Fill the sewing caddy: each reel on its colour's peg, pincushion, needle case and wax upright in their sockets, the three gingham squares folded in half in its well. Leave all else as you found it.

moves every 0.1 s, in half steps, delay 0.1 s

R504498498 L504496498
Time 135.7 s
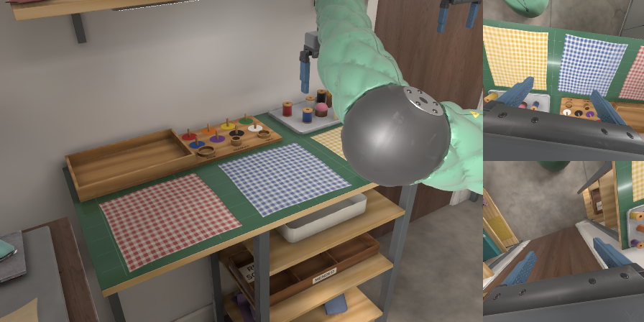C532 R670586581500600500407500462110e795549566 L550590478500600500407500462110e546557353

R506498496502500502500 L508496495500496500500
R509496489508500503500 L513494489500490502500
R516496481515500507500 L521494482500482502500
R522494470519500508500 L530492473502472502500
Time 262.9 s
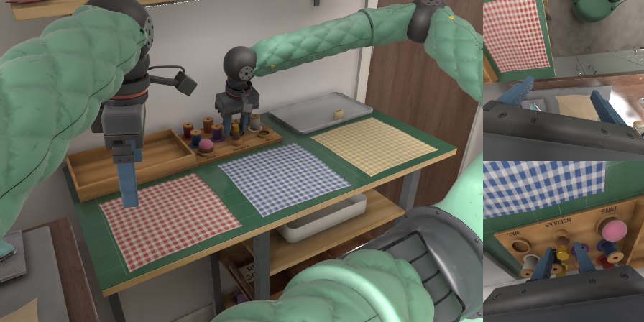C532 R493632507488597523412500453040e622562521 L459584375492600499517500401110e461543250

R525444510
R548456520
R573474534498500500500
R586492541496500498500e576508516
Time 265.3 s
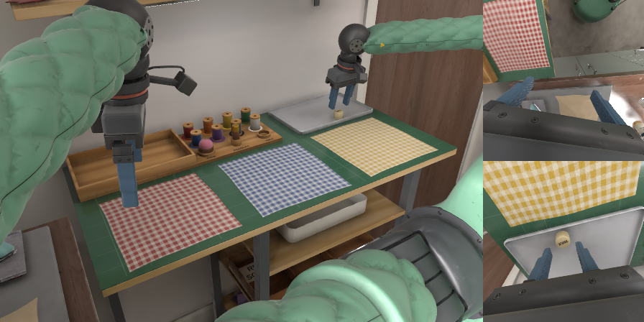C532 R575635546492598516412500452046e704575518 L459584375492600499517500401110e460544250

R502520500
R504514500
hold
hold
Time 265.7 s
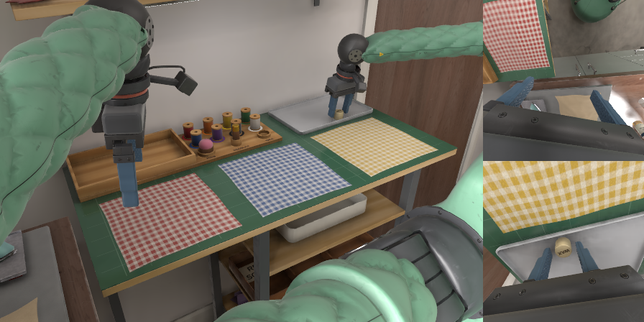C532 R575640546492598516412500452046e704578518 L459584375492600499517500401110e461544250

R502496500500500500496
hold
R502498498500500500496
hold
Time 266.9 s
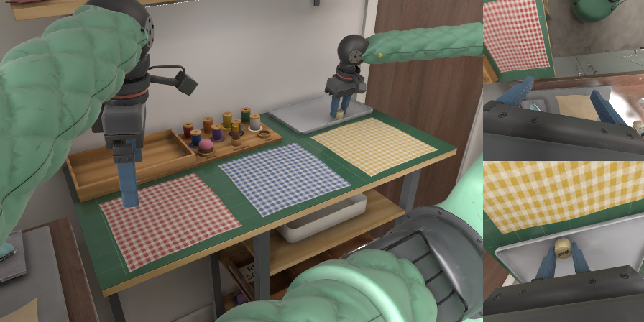C532 R574641546492598515412500452029e704578518 L459584375492600499517500401110e461544250

hold
hold
R502486498
R502476498
R502462498e494482498
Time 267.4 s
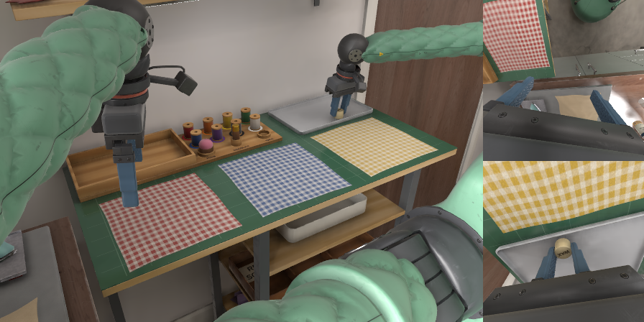C532 R574639546491598516412500452028e704578518 L459584375492600499517500401110e461544250

R500454498
R487454491
R468460483
R446476472
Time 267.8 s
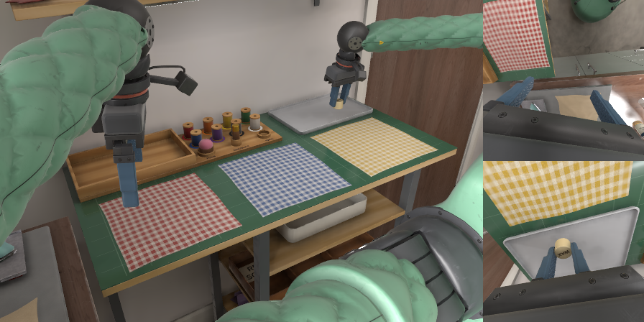C532 R572630545491598516412500452028e703574518 L459584375492600499517500401110e461544250

R427490464e423480520
R418496457e413482521
R418496457e413484519
R418498457e409484516
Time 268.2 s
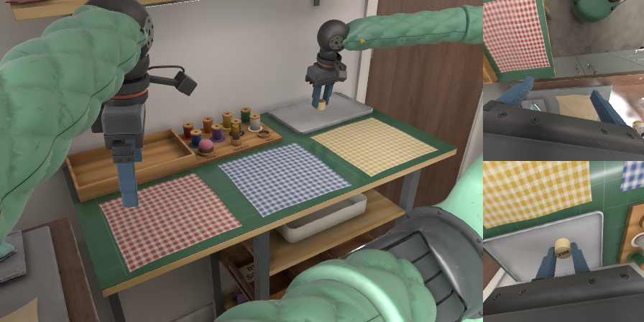C532 R556628538492598515412500452028e689569522 L459584375492600499517500401110e461544250

R420498458
R420496456
R420496458
R418498459e406492506
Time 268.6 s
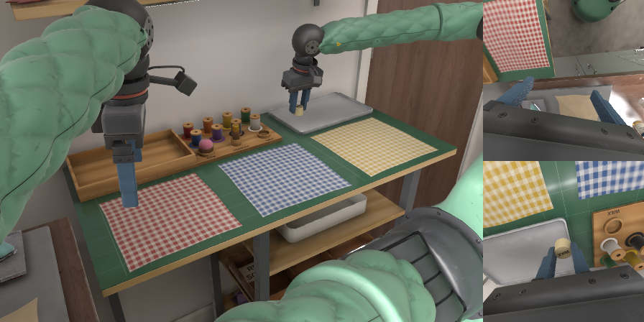C532 R538628529492598515412500452028e671566524 L459584375492600499517500401110e461544250

R418498459e406490502
R429496464500502502500e416494499
R439496467e426500498
R454498474e440500497
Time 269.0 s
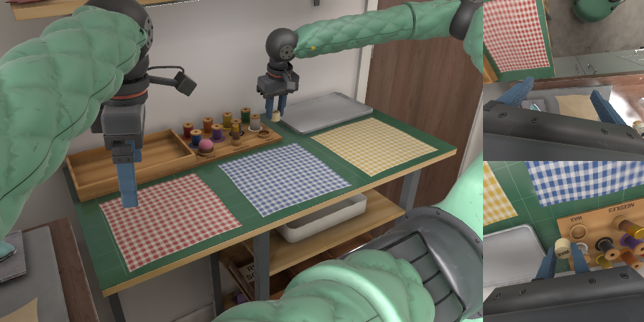C532 R520629521492598515412500453028e652563525 L459584375492600499517500401110e461543250

R466500481
R481504490
R496508496
R502506500
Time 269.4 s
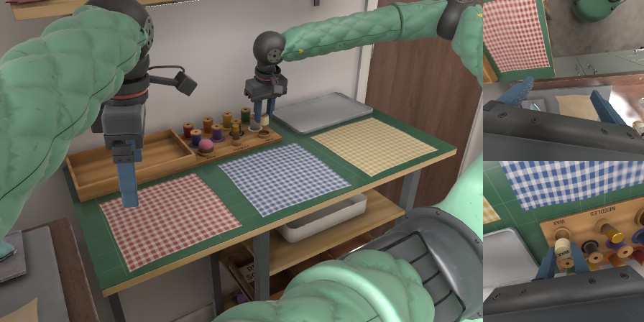C532 R513630518492598515412500453028e643563525 L459584375492600499517500401110e461543250

hold
hold
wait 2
R504500498
R504504498
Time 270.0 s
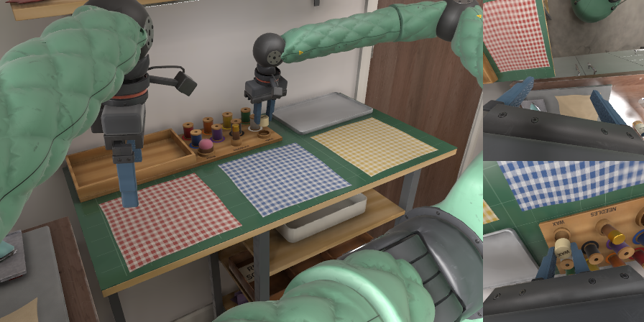C532 R513630518491598515412500453028e643564525 L459584375492600499517500401110e461543250

R504508498
R504508498
R504508498
R502508500
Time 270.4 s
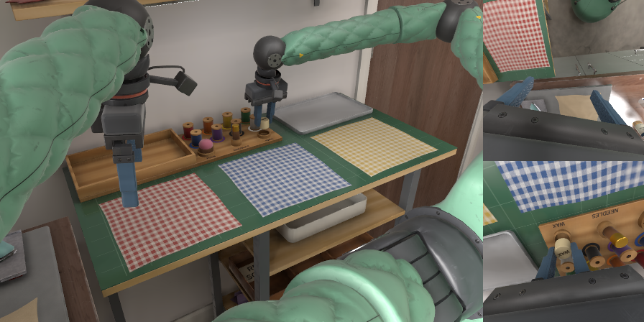C532 R513632517491598515412500453028e643565525 L459584375492600499517500401110e461543250

R502508500
R502508500
R504508500
R504508500
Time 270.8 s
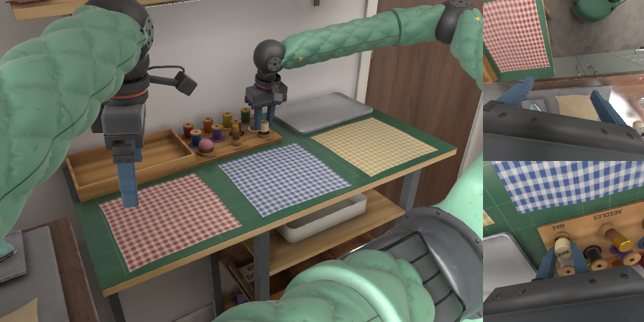C532 R513635517491598515412500453028e643566525 L459584375492600499517500401110e461543250

R504510498
R502510498
R502508500
R502508500
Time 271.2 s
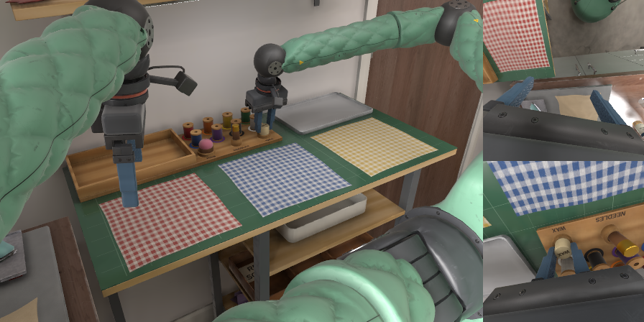C532 R513637517491598515412500453028e643567526 L459584375492600499517500401110e461543250

R504508500
hold
hold
R502500500500500500518
hold
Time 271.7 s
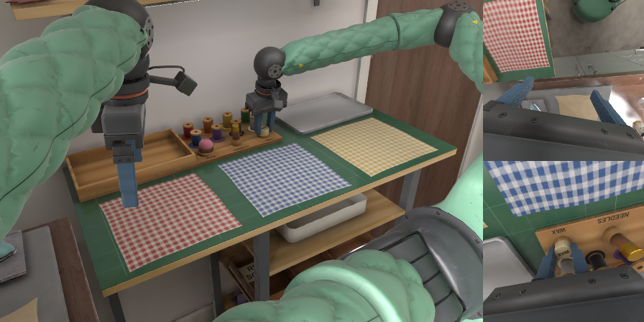C532 R513639517491598516412500453028e643568526 L459584375492600499517500401110e461543250

hold
R504500500
hold
hold
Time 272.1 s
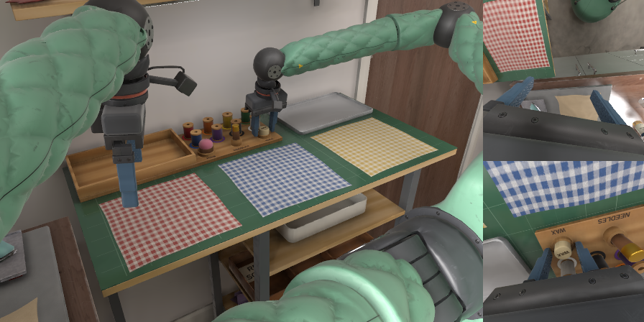C532 R513640517492598515412500453046e642568526 L459584375492600499517500401110e461543250

hold
hold
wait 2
L502498498
L502498498500502500500
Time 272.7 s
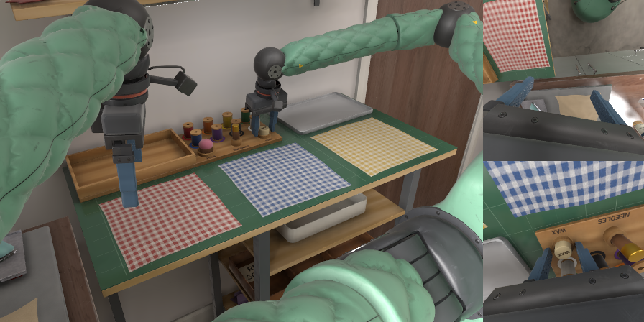C532 R513639517491598515412500453046e642568526 L459584375492600499517500401110e461543250

L500498496
L498500496502504498500
L496500496502506498500
L496502494502506498500e492510503
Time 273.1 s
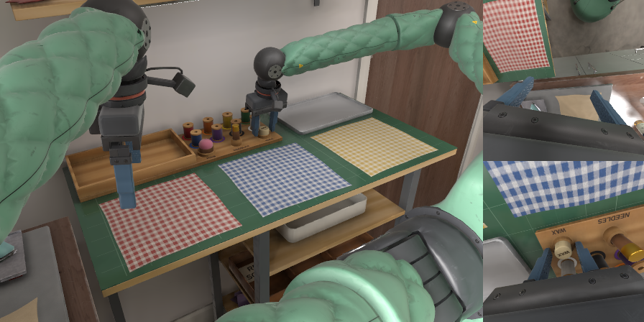C532 R514639517491598515412500453046e642568526 L458585375493600499515500401110e460545250

L496502494502508498500e494508500
L493502493502510498500
L491504493502510498500
L489506493504510498500
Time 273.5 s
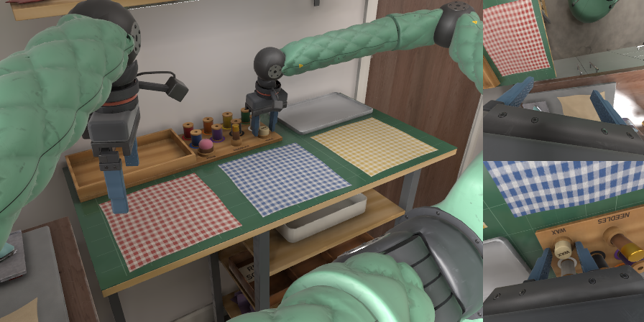C532 R514639517491598515412500453046e643568526 L456586374495600501509501400110e460548248

L489508493504512498500
L489508493504514498500
L490508495504516498500
L488510495504518498500
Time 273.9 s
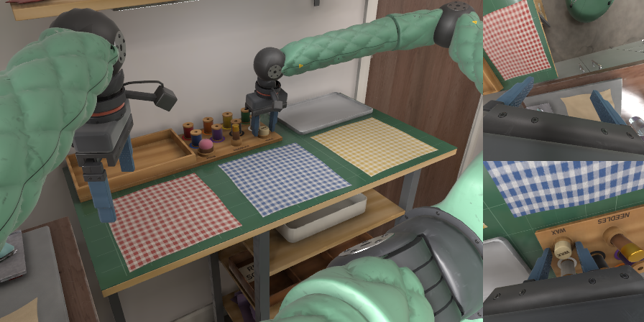C532 R513639517491598515412500453046e643568526 L453588372497600504500504400110e459554246

L488510495504518496500e480536502
L488512495504520496500e476542502
L486514497504520498500e474544504
L486516499506522498500e476544504
